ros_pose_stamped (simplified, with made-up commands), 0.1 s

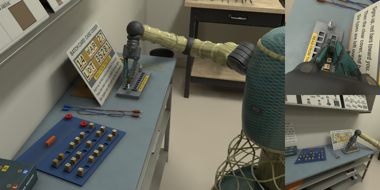R 509 -561 75, 38 37 -85, 69 -72 0, 15. Base. Camera 1295 830 939, -45 -72 -52, -85 53 1
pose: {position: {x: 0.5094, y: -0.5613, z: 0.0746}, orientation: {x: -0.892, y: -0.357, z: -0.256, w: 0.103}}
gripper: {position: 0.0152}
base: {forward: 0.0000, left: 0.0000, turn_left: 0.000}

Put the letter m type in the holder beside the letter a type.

pose: {position: {x: 0.5095, y: -0.5620, z: 0.0690}, orientation: {x: -0.892, y: -0.357, z: -0.257, w: 0.103}}
gripper: {position: 0.0085}
base: {forward: 0.0000, left: 0.0001, turn_left: 0.000}
